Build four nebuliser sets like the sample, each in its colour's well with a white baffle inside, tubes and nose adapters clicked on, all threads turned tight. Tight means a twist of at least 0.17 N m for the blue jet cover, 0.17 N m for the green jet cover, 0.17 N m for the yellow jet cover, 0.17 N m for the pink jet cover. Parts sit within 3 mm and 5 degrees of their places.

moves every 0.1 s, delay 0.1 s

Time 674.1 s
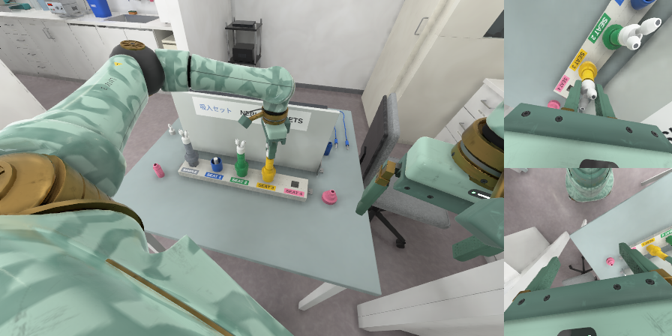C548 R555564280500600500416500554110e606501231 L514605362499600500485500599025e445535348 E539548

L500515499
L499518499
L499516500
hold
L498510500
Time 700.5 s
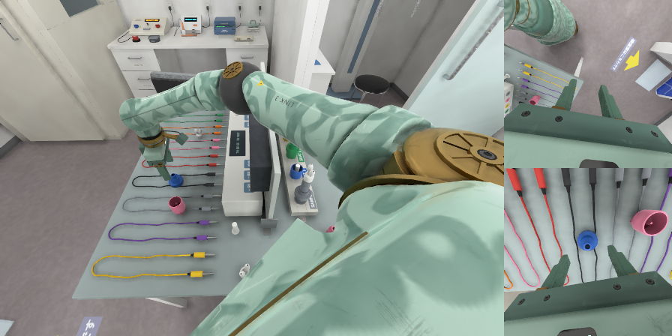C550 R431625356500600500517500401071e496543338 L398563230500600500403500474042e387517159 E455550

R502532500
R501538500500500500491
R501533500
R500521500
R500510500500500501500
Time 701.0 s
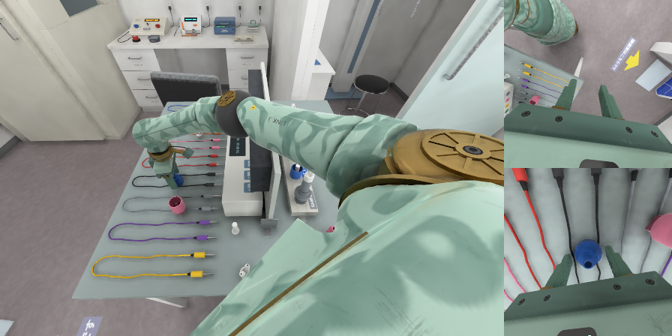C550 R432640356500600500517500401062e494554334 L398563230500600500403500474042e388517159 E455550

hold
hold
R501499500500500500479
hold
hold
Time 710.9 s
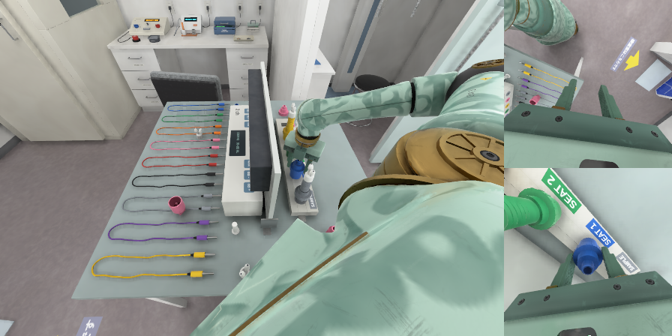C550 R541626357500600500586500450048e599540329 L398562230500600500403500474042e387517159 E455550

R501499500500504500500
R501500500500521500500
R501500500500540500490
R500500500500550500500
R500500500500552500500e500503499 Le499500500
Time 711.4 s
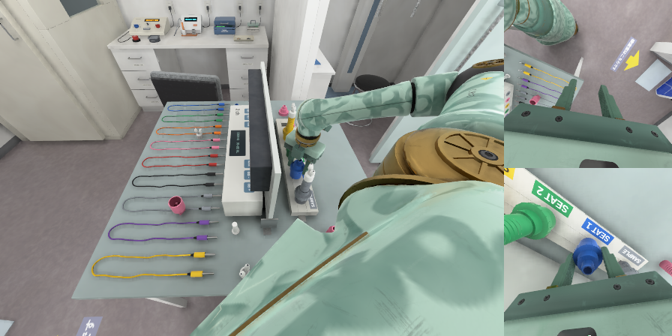C550 R541626357500600500568500427048e599539329 L398562230500600500403500474042e387517159 E455550

R500500500500552500500
R500500500500552500500
R501500500500552500500
R500500500499552501500
R500500500500552501500
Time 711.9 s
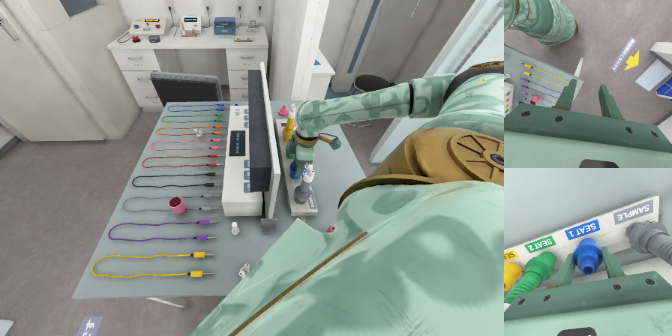C550 R541626357501600501482501402048e599540330 L398563230500600500403500474042e387518160 E455550

R500500500500550500500
R500500500500537500500
R500500500500521500513
R500500500500509501500
hold
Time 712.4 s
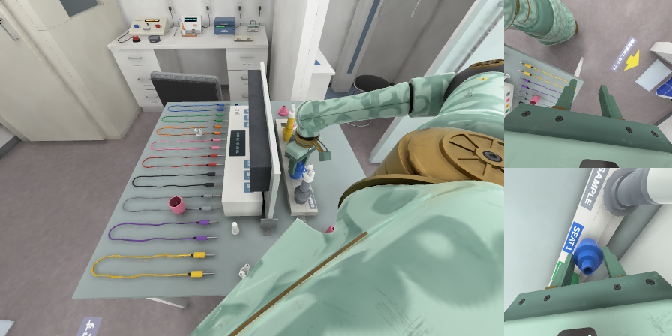C550 R541627357501600500422501438061e599540330 L398563230500600500403500474042e387518159 E455550

hold
R500499499500496500500
R500499499500479499500
R501500500500460499500e500502499
R501500500500450500500
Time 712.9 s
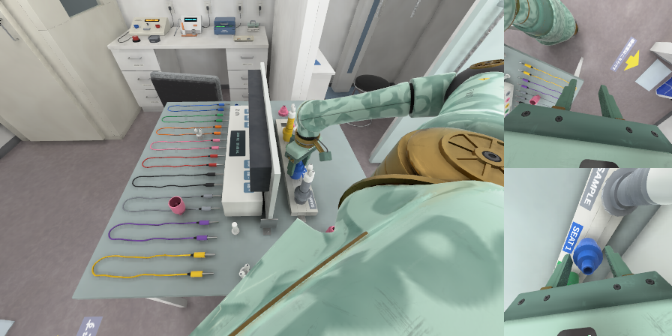C550 R541626357501600500427501431061e599540330 L398563230500600500403500474042e387518159 E455550

R500500500501448500500
R500500499501448500500
R500499500500448500500
R500499500500448499500
R500500500501447499500
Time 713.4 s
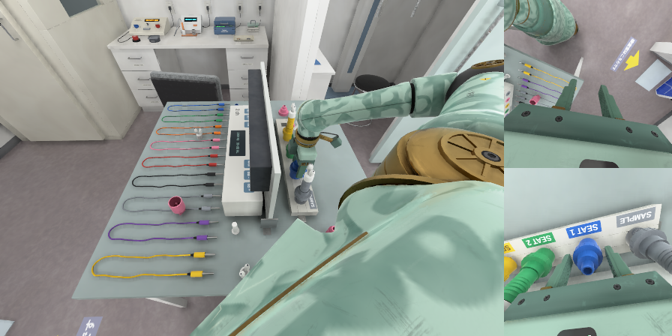C550 R541626357500600500511500401061e599540329 L398563230500600500403500474042e387518159 E455550

R500500500501447500500e500502498
R500500499500450500500
R500499500500464500500
R501500500500479500500
R501500500
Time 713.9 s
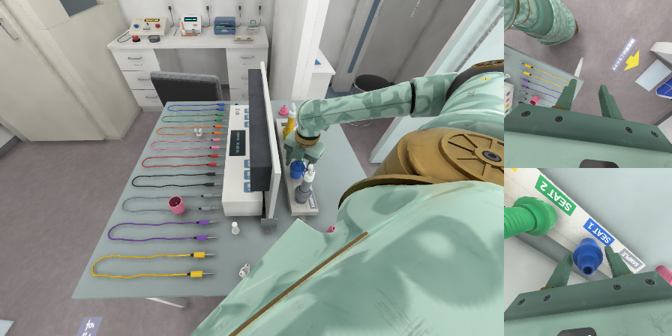C550 R541626357500600500582500443061e599540329 L398562230500600500403500474042e387518159 E455550

R500500500500498500500
hold
R500499500500500500480
hold
hold
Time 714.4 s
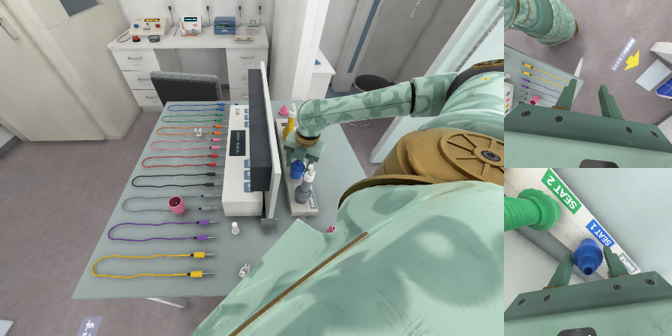C550 R541626357500600500586500450049e599540329 L398562230500600500403500474042e387518159 E455550

hold
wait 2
R500500499500521500490
R500500499500542500500
R500500500500552500500
R500500500499552500500
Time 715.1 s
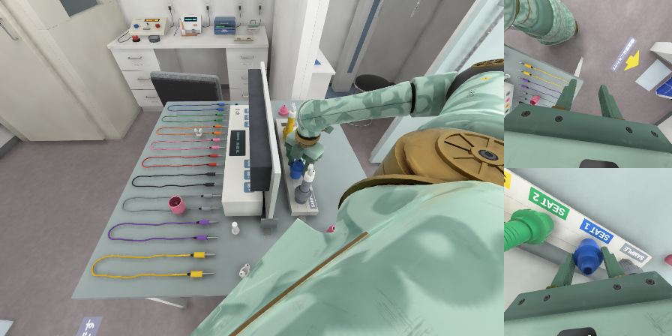C550 R541626357501600501562500421049e599539329 L398562230500600500403500474042e387518159 E455550

R500500500499552501500
R500500500500552501500e501503498 Le499500500
R500500500500552501500
R500500500500552500500
R500500500500552500500
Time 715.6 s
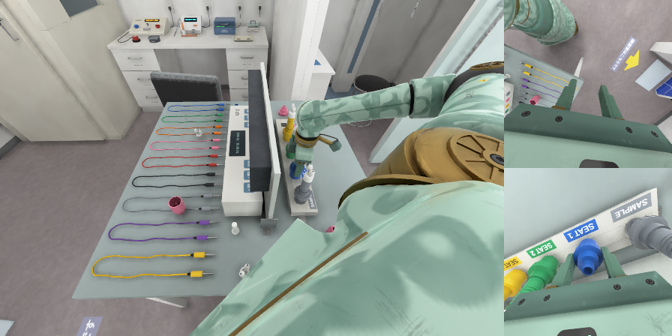C550 R541627357500600500473500404049e599540330 L398563230500600500403500474042e387518160 E455550

R500500500500550500500
R500500500500537501500
R500500500500521501512
R500500500500509501500
hold
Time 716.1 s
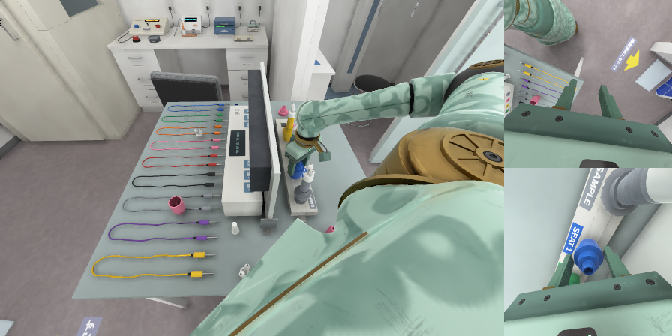C550 R541627357500600500421500439061e599540330 L398563230500600500403500474042e387518160 E455550

hold
R500500500500496500500
R500500500500479499500
R500500500501460499500
R500499500501450500500
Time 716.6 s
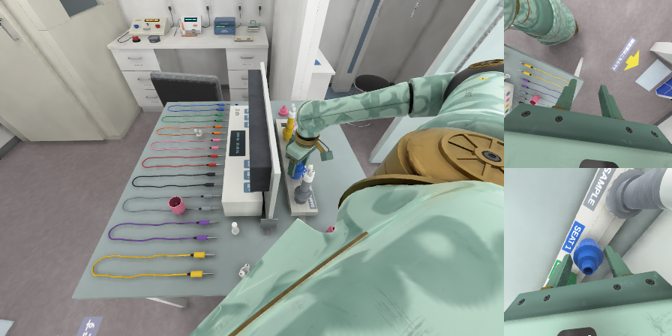C550 R541627357501600500433501425061e599540330 L398563230500600500403500474042e387518160 E455550

R500499499500448500500e501502498
R500499499500448500500 Le501497499
R500500500500448499500
R501500500501448500500e499501499
R501500500501447500500
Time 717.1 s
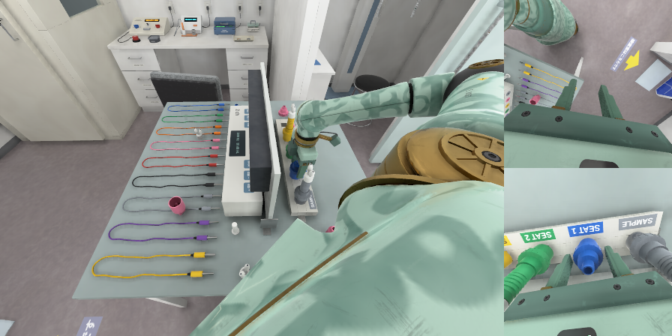C550 R541627357501600500520500402061e599540330 L398563230500600500403500474042e387517159 E455550

R500499500500447500500
R500500499500450499500
R500500500500464500500
R500499500501480500500
R500499500501492500500
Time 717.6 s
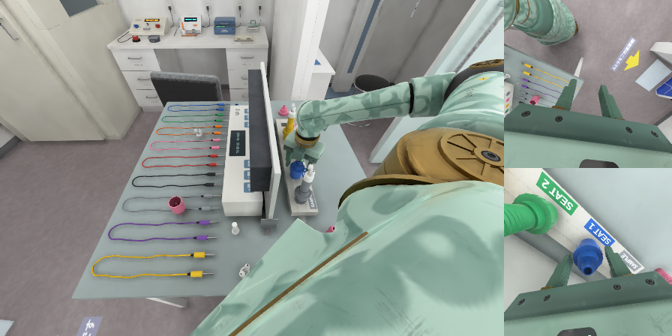C550 R541627357500600500584500446061e599540330 L398563230500600500403500474042e387517159 E455550

R500500499500497500500
hold
R501500500500500500480
hold
hold
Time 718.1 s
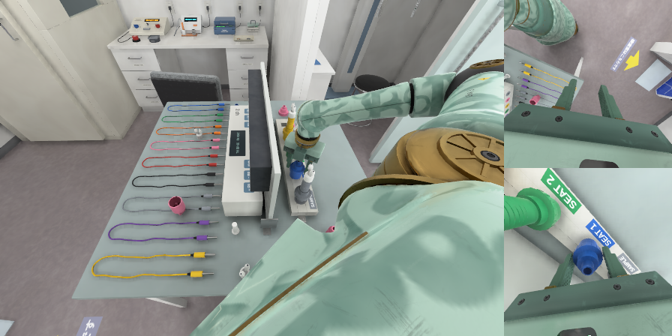C550 R541627357500600500586500450049e599540330 L398563230500600500403500474042e387517159 E455550

hold
R500500500500504500500
R500500500500519500500
R500500500500536500500
R500500500500545500500e500502499
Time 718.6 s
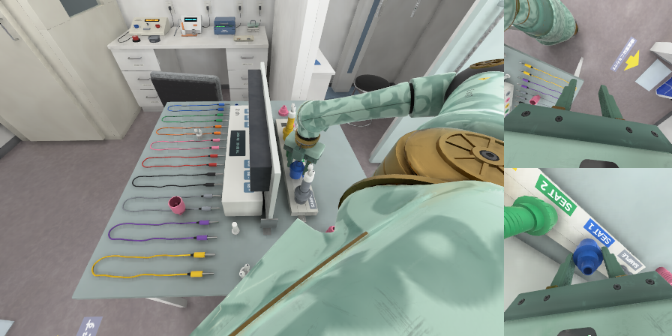C550 R541627357500600501576500435049e599540330 L398563230500600500403500474042e387517159 E455550

R500500500499547500500
R500500500499548501500
R500500500500548501500
R500500500500548500500
R500500500500547500500
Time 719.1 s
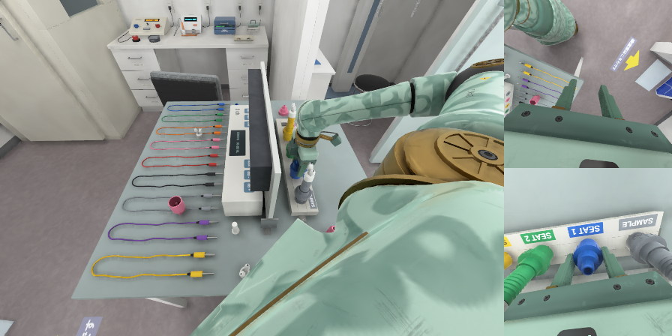C550 R541626357501600500502500400049e599539330 L398562230500600500403500474042e387517159 E455550

R500500500500547501500
R500500500500545501500
R500500500500534501500
R500500500500520500512
R500500500500509500500
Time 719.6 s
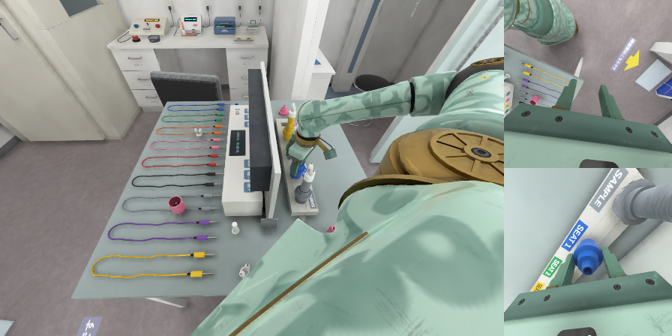C550 R541627357501600500435501424049e599539330 L398562230500600500403500474042e387517159 E455550

hold
hold
R500500500500496500500
R500500500500479500500e501503498 Le499500500
R500499500500460500500
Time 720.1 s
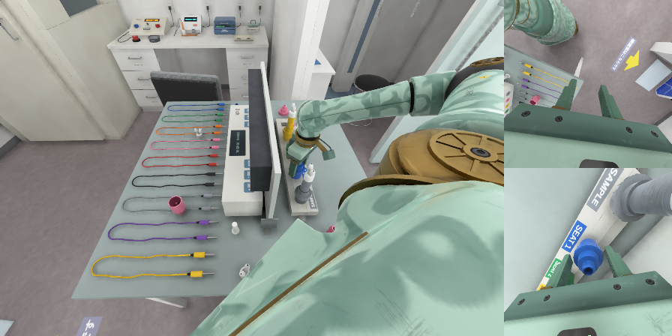C550 R541627357501600500435501424061e599539330 L398562230500600500403500474042e387517159 E455550

R500499500501450500500
R501500499501448499500
R500500499500448500500
R500499500500448500500
R500500500500447500500
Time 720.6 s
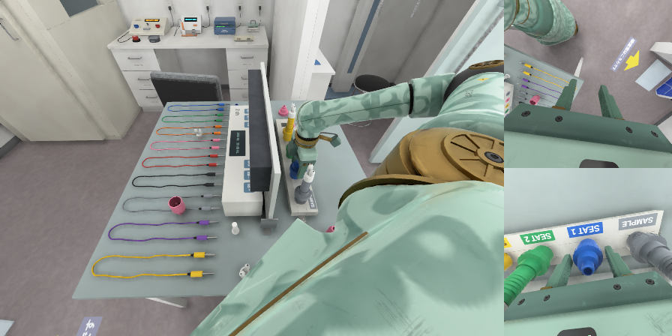C550 R541627357500600500518500402061e599540330 L398563230500600500403500474042e387518159 E455550

R500500500501447500500
R500500500501448500500
R500499500501451499500e500502499
R500499500500464499500
R500499500500479500500
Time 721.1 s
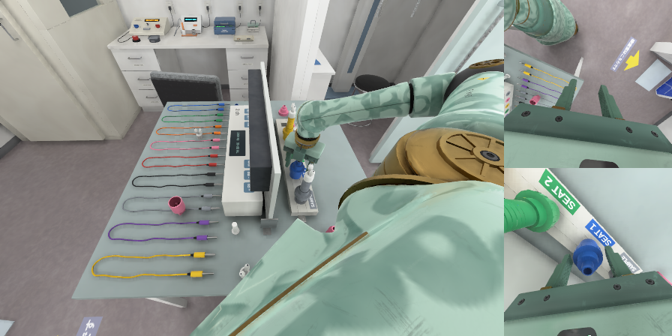C550 R541627357501600501589500454061e599539330 L398562230500600500403500474042e387518159 E455550

R500500499500491500500
R501500499
hold
R500500500500500500480
hold
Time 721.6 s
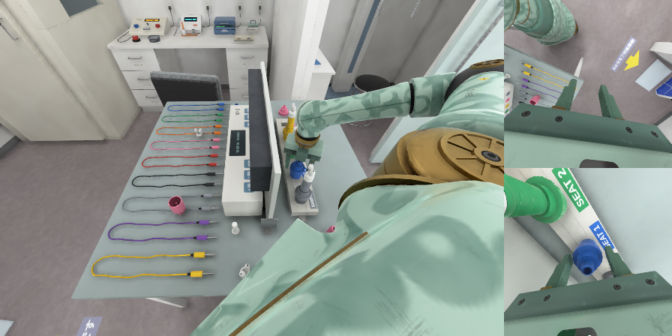C550 R541627357501600500594499465056e599540330 L398562230500600500403500474042e387518159 E455550

hold
hold
R500500500500504500500
R500500500500520501490
R500500500500537501500
R500500500500546501500
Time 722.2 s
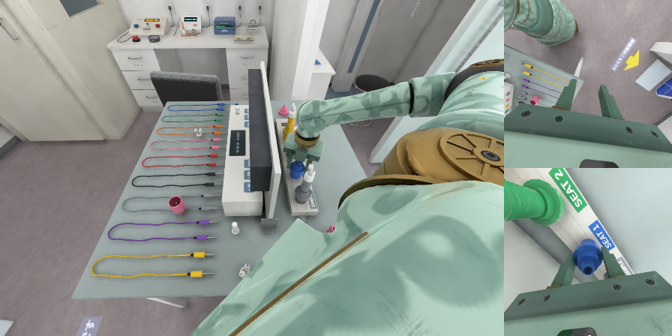C550 R541627357501600500589499455048e599540330 L398562230500600500403500474042e387518159 E455550

R500500500500548500500
R500500500500549500500
R500500500500549501500
R500500500500549501500
R500500500500548501500e501503499 Le499500500
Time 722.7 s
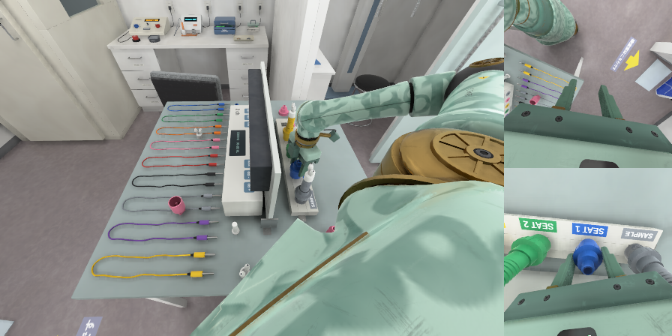C550 R541627357501600501525500403048e599539330 L398562230500600500403500474042e387518159 E455550

R500500500500549501500
R500500500500547501500
R500501500500535500500
R500500500500521500500
hold
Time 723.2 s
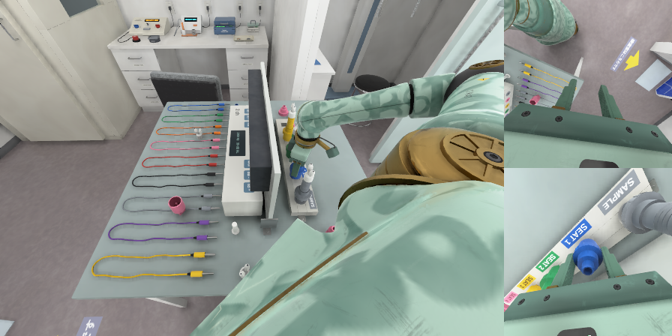C550 R541627357501600501449501414048e599540330 L398563230500600500403500474042e387518160 E455550

hold
hold
R500500500500495500500
R500501500500489500513
R500501500500490500500
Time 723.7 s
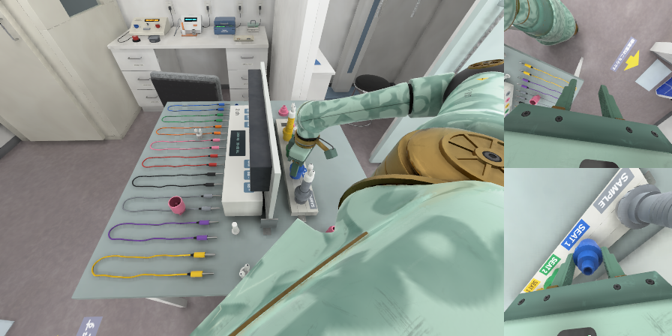C550 R541627357501600500446501416048e599540330 L398563230500600500403500474042e387518159 E455550

hold
hold
hold
hold
R501489500
R501476500
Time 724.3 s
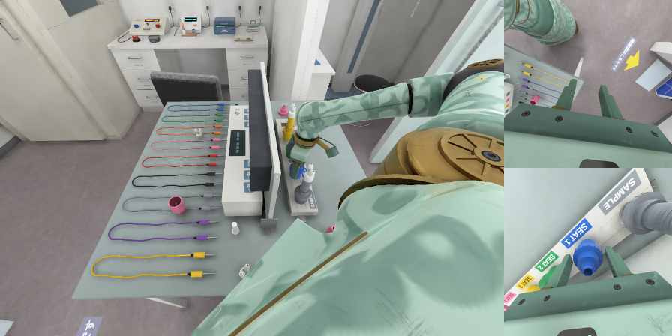C550 R541628357501600500453501412061e598540330 L398563230500600500403500474042e387518159 E455550

R499460500e510502487
R496449501
R491444503500498500500
R487444505500497500500
R483445507500497500500
